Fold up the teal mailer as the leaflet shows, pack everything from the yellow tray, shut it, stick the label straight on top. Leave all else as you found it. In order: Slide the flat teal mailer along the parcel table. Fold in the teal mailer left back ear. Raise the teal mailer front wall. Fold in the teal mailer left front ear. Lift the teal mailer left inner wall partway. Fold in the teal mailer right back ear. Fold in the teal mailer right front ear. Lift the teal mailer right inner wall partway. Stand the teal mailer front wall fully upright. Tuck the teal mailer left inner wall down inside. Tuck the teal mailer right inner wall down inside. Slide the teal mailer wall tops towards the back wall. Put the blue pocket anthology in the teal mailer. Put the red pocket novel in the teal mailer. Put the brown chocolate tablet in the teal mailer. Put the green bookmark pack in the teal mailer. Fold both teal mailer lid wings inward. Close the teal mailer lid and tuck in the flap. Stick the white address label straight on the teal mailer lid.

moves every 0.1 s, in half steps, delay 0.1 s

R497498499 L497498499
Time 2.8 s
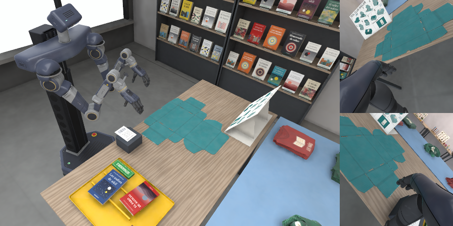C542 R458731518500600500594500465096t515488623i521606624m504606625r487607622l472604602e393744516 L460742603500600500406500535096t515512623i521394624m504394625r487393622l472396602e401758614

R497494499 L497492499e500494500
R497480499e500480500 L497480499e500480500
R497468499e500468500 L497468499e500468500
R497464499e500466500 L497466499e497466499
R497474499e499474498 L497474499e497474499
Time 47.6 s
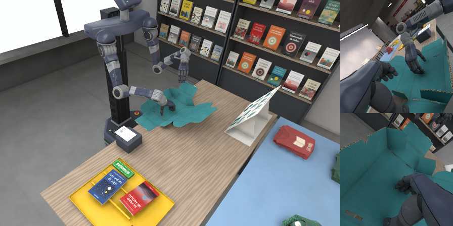C542 R512769557501600500568499573072t515503624i521591625m504590625r488591622l473593608e430739568 L537734606502592461522538590072t515497624i521410625m504409625r488408622l472407608e496749676

L492512458526526497500
L492512458526526497500
L492512458525526495500
L491512457525526495500
Rt501499500m499503502 L491518457525526495500
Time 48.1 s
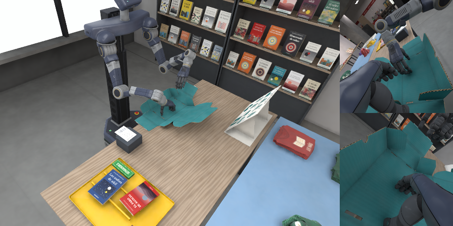C542 R512769557501600500568499573072t515503624i521591625m504590625r488591622l473593608e430739568 L535738596499599484545515588072t515497624i521410625m504409625r488408622l472407608e510740666

L486528457523526496500
Rm499504502 L480550458520520498500
L476574463512514497500
Rm499504501 L474588471506508499500
R493512500t501498500 L473588478502502499500
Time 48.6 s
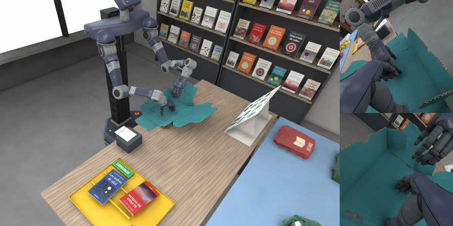C542 R512769557502600500568499573072t515504624i521591626m504591626r488591622l473593608e430739568 L529754586500600501560500580072t515497624i521410625m504409625r488408622l472407608e511738661

R480484489500504504500 L476574479
R468454477501510506500 L478560478
R472450472502520511500t499500500m501499500 L481550483
R481472476504530514500t499501500m501497499 L484542488
R488488479504534514500 L491524493
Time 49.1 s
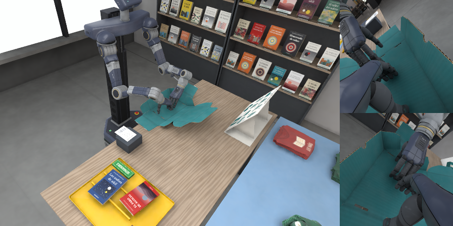C542 R506762552494600503577503563075t515502624i521591626m504593626r488591622l473593608e429738566 L524770581500600500560500580071t515497624i522411625m504411624r488408622l472407608e505741662

R492496479505534516500m500498499 Li499498500m500498501
R493500476505534516500
R493500476505532516500 Lt500499501i499496500
R491500477504532514500 L498518504m500497501
R492500479504534514500 Li499495500
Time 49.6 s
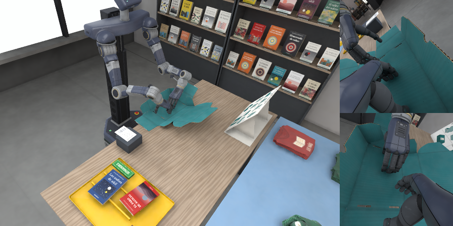C542 R503761547482598511592513536073t515503624i521591626m504591625r488591622l473593608e429737565 L524770580500600499560501580072t515498624i521411625m504411625r488408622l472407608e505741662

R494498478504534514500 Lm499496501
R493498476505534516500 Lt500498500m499495501
R491498477506534515500
R492498479505532513500 Li500497500
R491500477504532514500 Lm500494501
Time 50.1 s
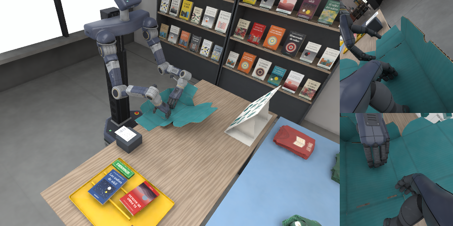C542 R501761541474594523597525506073t515503624i521591626m504591625r488591622l473593608e430736563 L524770580500600499560500580072t515498624i521409625m504411625r488408622l472407608e505741662

R491500477504532514500 Li500497500
R491498477505534516500 Lm499494502
R491498477505534516500
R491500477504532514500 Lm499493502
R491500477504532514500 Li500501500
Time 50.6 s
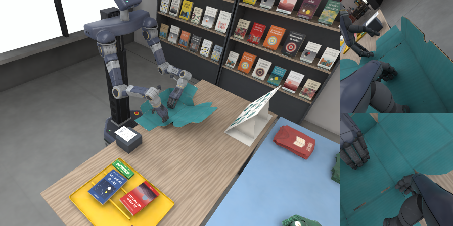C542 R498760535471589536590538478073t515503624i521591626m504591625r488591622l473593608e431734561 L524770580500600499560501580074t515498624i521407626m504411625r488408622l472407608e505741662

R491498477505534516500 Lt500497501i500502500
R491498477505534516500 Lt500497500m499492501
R491500477504532514500 Li500502500m499491501
R491500477504532514500
R490500478505534516500
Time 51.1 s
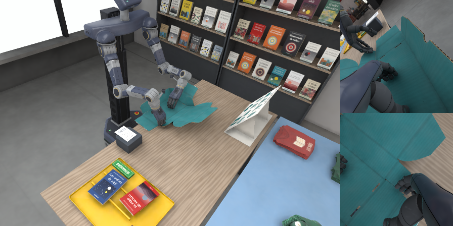C542 R496760529472583549572552454073t515503624i521591626m504591625r488591622l473593608e433731559 L524770580500600499560501580073t515498624i521409625m504411625r488408622l472407608e505741662

R489500477505534516500 Lm499491502
R489498477504532514500 Li501500500m499490502
R490500478505532513500 Lt500497501
R492500475504534514500
R499502470504532514500 Lm499489501
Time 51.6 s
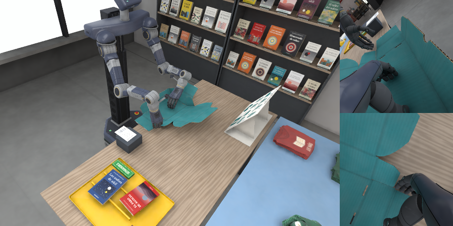C542 R493759523479577561547563437073t515503624i521591626m504591625r488591622l473593608e435727556 L524770581500600499560501580072t515497625i521409625m504411625r488408622l472407608e505741662

R521510460503522510500 Lt500497500
R544516449501512506500
R540512461
R516506484 Lm498489501
Lm498488501
